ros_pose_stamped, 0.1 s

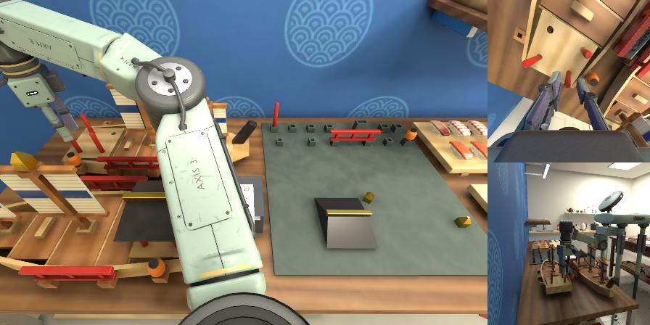R 686 434 139, 2 1 -100, -87 -49 -2, 28. Base. Head 0 46. Camera 237 0 490, 70 0 -72, 0 -100 0
pose: {position: {x: 0.6860, y: 0.4341, z: 0.1394}, orientation: {x: -0.864, y: 0.504, z: -0.005, w: 0.011}}
gripper: {position: 0.0280}
base: {forward: 0.0000, left: 0.0000, turn_left: 0.000}
head: {pan: 0.002, tilt: 0.801}

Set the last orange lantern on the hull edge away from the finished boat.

pose: {position: {x: 0.6810, y: 0.4211, z: 0.1654}, orientation: {x: -0.864, y: 0.504, z: -0.005, w: 0.011}}
gripper: {position: 0.0403}
